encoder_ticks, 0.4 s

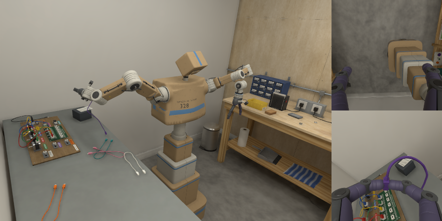R joints -32 134 -92 87 -52 38 0, -233 -686 346, -95 8 -29, 23 80 -55, 4, tips 0 -12 129, 0 9 130. L joints 131 41 -104 124 -84 32 -98, 313 262 195, 0 0 -100, 0 -100 0, 126, tips 0 75 146, 0 -74 147. Torso joints 533. Base. Camera 1154 -1080 814, -72 58 -38, 60 79 6
1685,3576,999,3042,1456,2475,2051,4,0,-12,129,0,9,130,3535,2509,868,3463,1095,2410,933,126,0,75,146,0,-74,147,533,0,0,2048

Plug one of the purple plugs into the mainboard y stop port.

1642,3492,1127,3178,1518,2256,1971,0,0,4,119,0,-15,113,3535,2510,867,3462,1095,2410,932,126,0,75,146,0,-74,147,533,0,0,2048
